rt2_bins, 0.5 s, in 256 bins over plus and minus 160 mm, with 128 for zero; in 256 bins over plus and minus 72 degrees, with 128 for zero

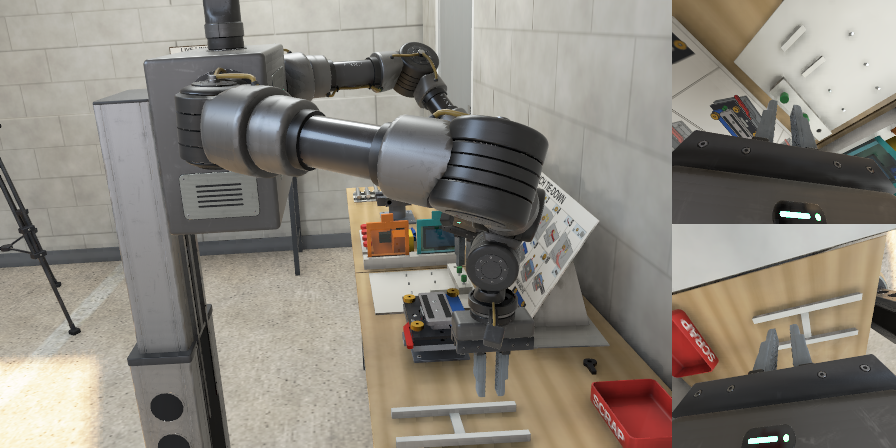R 440 -278 96, 0 0 -100, -100 0 0, 18. L 515 265 72, 0 0 -100, -58 82 0, 20. Base. Camera 232 -1069 637, -1 95 -32, 100 -1 -6

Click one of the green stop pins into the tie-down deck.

0 128 128 128 128 128 128 213 128 128 110 129 127 128 208 128 128 128
